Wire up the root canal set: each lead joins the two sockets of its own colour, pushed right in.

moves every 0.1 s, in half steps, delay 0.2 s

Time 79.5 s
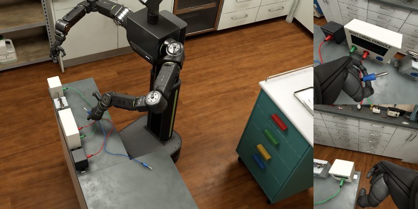C548 R375867663537585463407534486018t514518590i514561591m506537562r492534555l482533550e422817746 L430896579458573555534457583004t516474591i518453592m505462552r491464546l481465542e522828546

L498502504504494499500
L500506503510486496500
L501512501517478495500
L500516503521472493500
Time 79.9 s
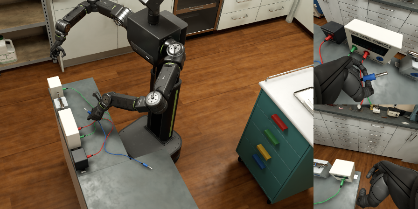C548 R375867663537585463407534486018t514518590i514561591m506537562r492534555l482533550e423818746 L430896579458572555533456583004t516474591i518453592m505462552r491464546l481465542e522828546

L498520507524470491500
L497522508524468491500
L495522510524468491500
L497524508524468491500
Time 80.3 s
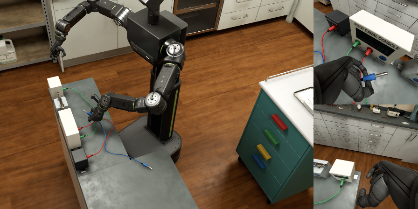C548 R375866662537585463407534486018t514518590i514561591m506537562r492534555l482533550e423818746 L430899579452567556519445581004t516474591i518453592m505462552r491464546l481465542e521831548

L494524508524468491500
L493524507523468492500
L490524507523468492500
L489522505523468492500
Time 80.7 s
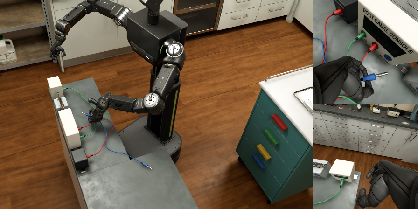C548 R375866662537585463407534486018t514518590i514561591m506537562r492534555l482533550e423818746 L428903581445562556499433574004t516474591i518453592m505462552r491464546l481465542e519835550

L486520502523470492500
L484516501523470492500
L486512500519476493500t500486493
L490508498514482495500
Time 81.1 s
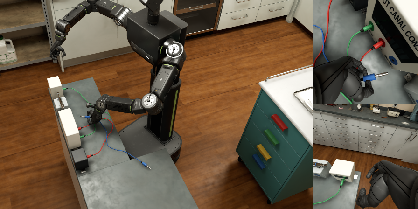C548 R375866662537585463407534486018t514518590i514561591m506537562r492534555l482533550e423818746 L425907582437557553482423562004t516474591i518453592m505462552r491464546l481465542e517839553

L496504498509490497500
hold
L503500500500498500500
hold
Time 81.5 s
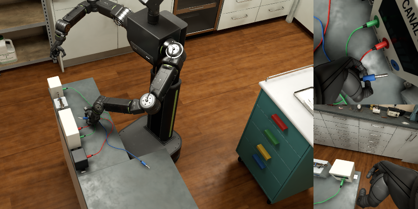C548 R375866662537585463407534486018t514518590i514561591m506537562r492534555l482533550e423818746 L423909582433554551473419552003t515473591i518453592m505462552r491464546l481465543e515841556

hold
L497498497505496490500
L492498494510492479500
L487496493514490471500
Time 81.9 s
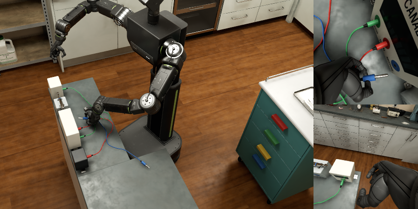C548 R375866662537585463407534486018t514518590i514561591m506537562r492534555l482533550e423818746 L422909582433554550472419551003t514473591i518453592m505462552r491464546l481465543e515841556

L486496494514490468500
L487496495514490468500
L489496494514490471500
L494496497509492480500
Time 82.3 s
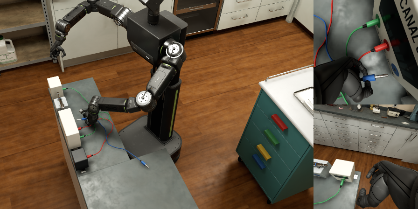C548 R375867662537585463407534486018t514518590i514561591m506537562r492534555l482533550e423818746 L421909580439561551457421543003t514473591i518453592m505462552r491464546l481465543e508839559

hold
L501498501
hold
hold
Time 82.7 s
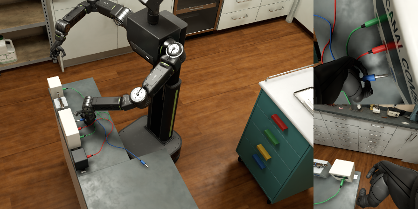C548 R375867662537585463407534486018t514518590i514561591m506537562r492534555l482533550e423818746 L419909580445565552445425536003t514473591i518453592m505462552r491464546l481465543e502838563

L504500499497496506500
L504500499494494511500
L500500497
L494498497498498507500
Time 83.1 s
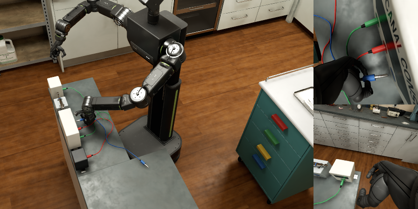C548 R375866662537585463407534486018t514518590i514561591m506537562r492534555l482533550e423818746 L419909580445566552445425536003t514473591i518453592m505462552r491464546l481465543e502838563

L490498495
L492498497
L496498498
hold
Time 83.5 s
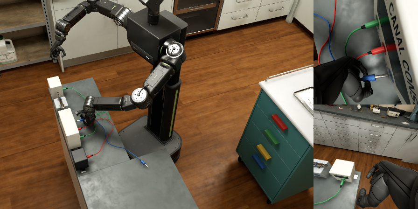C548 R375866662537585463407534486018t514518590i514561591m506537562r492534555l482533550e423818746 L418909579440564549448423536003t514473591i518453592m505462552r491464546l481465543e503839562

hold
hold
hold
L515498505
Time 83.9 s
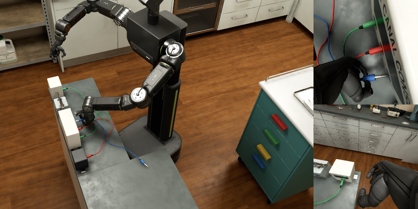C548 R375866662537585463407534486018t514518590i514561591m506537562r492534555l482533550e423818746 L417909579440563549448423536003t514473591i518453592m505462552r491464546l481465543e502839563

L525498509
L524498508
hold
hold
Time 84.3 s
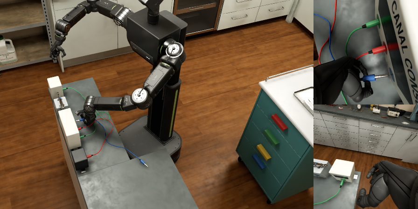C548 R375867662537585463407534486018t514518590i514561591m506537562r492534555l482533550e423818746 L419909580440564549448423536003t514473591i518453592m505462552r491464546l481465543e504839561

hold
hold
L496500498503502492500
L492498497506506486500
L489498497506506486500
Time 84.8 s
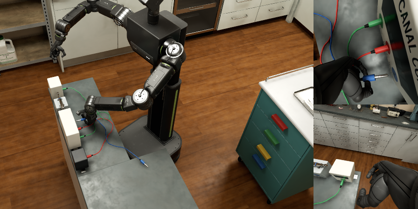C548 R375867662537585463407534486018t514518590i514561591m506537562r492534555l482533550e423818746 L420909580440564549448423536003t514473591i518453592m505462552r491464546l481465543e505839561

L492498497
L493498496
L493498496
L493498496
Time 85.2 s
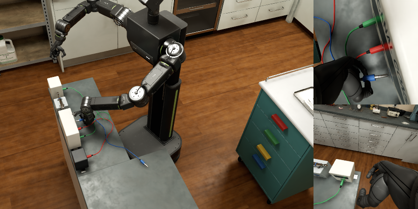C548 R375867662537585463407534486018t514518590i514561591m506537562r492534555l482533550e423818746 L418909579446566553443426536003t514473591i518453592m505462552r491464546l481465543e500838564

L494498497
hold
hold
L501498499
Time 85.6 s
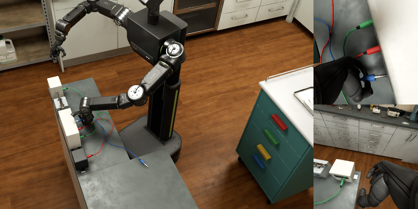C548 R375866662537585463407534486018t514518590i514561591m506537562r492534555l482533550e423818746 L416909579446566553443426536003t514473591i518453592m505462552r491464546l481465543e498838566

hold
hold
L497498497
L492498494
L486496494
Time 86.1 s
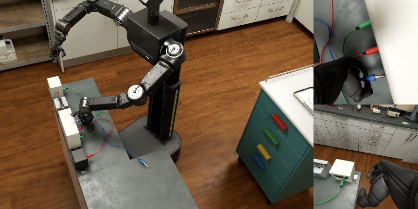C548 R375866662537585463407534486018t514518590i514561591m506537562r492534555l482533550e423818746 L416909578446566552443426536003t514473591i518453592m505462552r491464546l481465543e498838566

L485496493
L482496492
L480496491t503484492i501515491
L480498491t503482490i501517489
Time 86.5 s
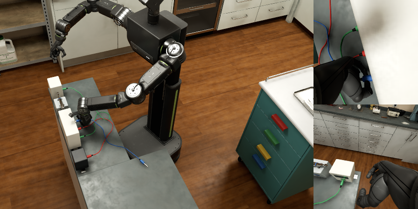C548 R375866663537585463407534486018t514518590i514561591m506537562r492534555l482533550e423818746 L413909577446566552443426535003t514473591i518453592m505462552r491464546l481465543e495837569

L478496491t505480488i503519487
L476496489t506478486i504521484
L476496489t508477485i505523481
Lt508476484i506524480
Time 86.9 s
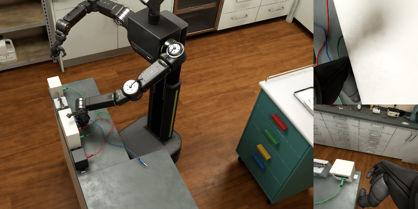C548 R376866663537585463407534486018t514518590i514561591m506537562r492534555l482533550e423817746 L410908576446566552443426535002t510471590i516452592m505462552r491464546l481465543e491837574

L492496497
Li506524481
hold
hold
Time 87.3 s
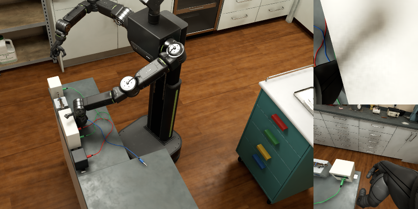C548 R375866663537585463407534486018t514518590i514561591m506537562r492534555l482533550e422817746 L408909575446566552443426535001t509470589i515452592m505462552r491464546l481465543e487835579

hold
L500496500t506486492i504516490
L504496502t501498499i501504499
Lt500501500i500501500
L504498502499502501500t500502500i500500499
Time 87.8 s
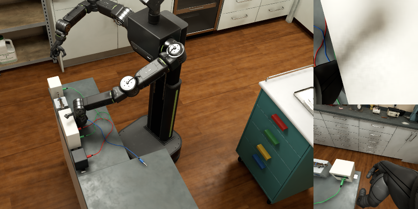C548 R375866663537585463407534486018t514518590i514561591m506537562r492534555l482533550e422817746 L408909575446566552443426535001t509470589i515452592m505462552r491464546l481465543e487835579

L506498503495502510500t501502500i500499499
L510498505492504518500t501502500i500499499
L513498505491504525500t502507501i499494499m500501503r500501502l501501502
L514498503489506527500t503506501i499493499m500501505r500501503l500501503
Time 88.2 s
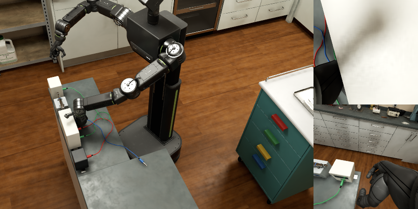C548 R375867662537585463407534486018t514518590i514561591m506537562r492534555l482533550e423818746 L408909575445566552444425537004t508472589i515449592m505462552r491464546l481465543e489836575

L514500503488506528500t504503501r500502506l500501503
L511500503488506528500i500499500m500500505r500501503l501502503
L511500503488506528500t503499500m500500505l501502503
L510500502489504527500r500500502l501500502
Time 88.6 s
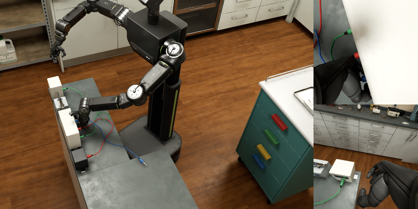C548 R375866662537585463407534486018t514518590i514561591m506537562r492534555l482533550e423818746 L409908575438561549456421542013t511478590i514443591m505463556r491465549l481466545e498838566

L510500502m500501503l500499502
L507498502498502510500l500500502
Lr500500502l500500502
Ll501500502
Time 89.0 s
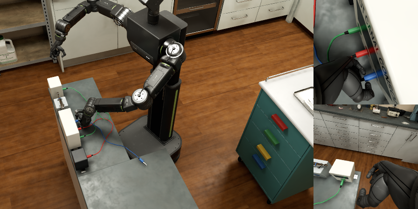C548 R375867662537585463407534486018t514518590i514561591m506537562r492534555l482533550e423818746 L410908576430554547470418550012t514478590i514443591m505463561r491466553l482467548e505840561

L503498500500500500500i500501501l501500502
Lt500504500i500497500
Lt499505500i499496500
L506498500
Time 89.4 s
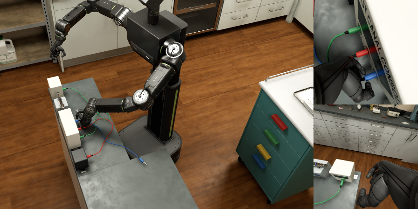C548 R375867662537585463407534486018t514518590i514561591m506537562r492534555l482533550e423818746 L410908576429552548473418550011t514477590i514443591m505464562r491466555l482467550e505840561

hold
Li500498500
hold
hold
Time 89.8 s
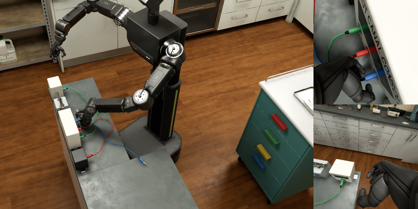C548 R375867662537585463407534486018t514518590i514561591m506537562r492534555l482533550e423818746 L411908576429553548473418550018t513482590i514440592m505464562r491466555l482467551e506840561

Ll500500499
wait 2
Li499501500
L506498500
Li500501500
hold
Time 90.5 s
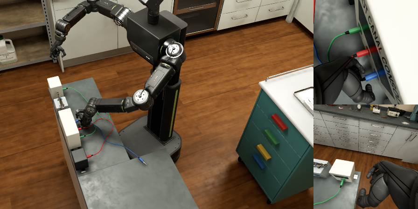C548 R375866662537585463407534486018t514518590i514561591m506537562r492534555l482533550e423818746 L411908576429553548473418550018t513482590i514438592m505464562r491466555l482467550e506840561

hold
L507494496
L513490493
L524482485
L537472478
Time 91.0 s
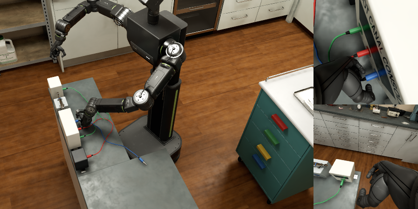C548 R375867662537585463407534486018t514518590i514561591m506537562r492534555l482533550e423818746 L411908576429553548473418550018t513482590i514439592m505464562r491466555l482467550e506840560

L559462472494506500500
L580452468487512498500
L597446460482518498500
L606444455482520498500i499498500e588448441
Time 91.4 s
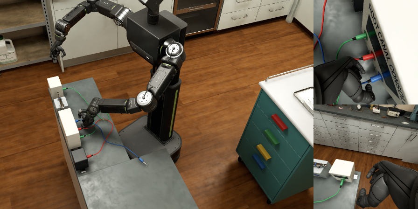C548 R375867663537585463407534486018t514518590i514561591m506537562r492534555l482533550e423818746 L416904573430553548473418551017t513482590i514440592m505464562r491466555l482467550e512837555

L610446451482522498500i500499500
L612448449482522498500
L612452444482522498500
L610452442483520497500
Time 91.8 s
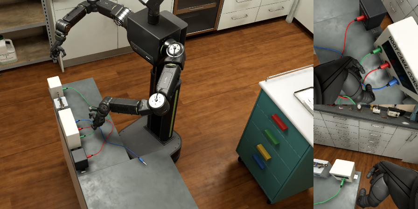C548 R375866662537585463407534486018t514518590i514561591m506537562r492534555l482533550e423818746 L434895565435559549478425562018t513482590i514439592m505464562r491466555l482467550e528829545

L612456438483520497500
L611458436483520497500
L611460434483520497500
L608460434483520497500
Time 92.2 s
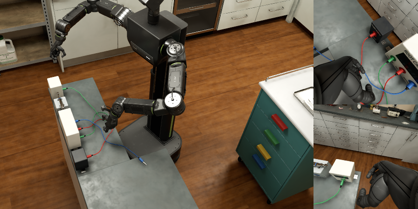C548 R375866662537585463407534486018t514518590i514561591m506537562r492534555l482533550e423818746 L451888556441564549485432571018t513482590i514439592m505464562r491466555l482467550e547821540

L606462432482520498500
L606462432482520498500
L606462432482520498500
L606462432482520498500
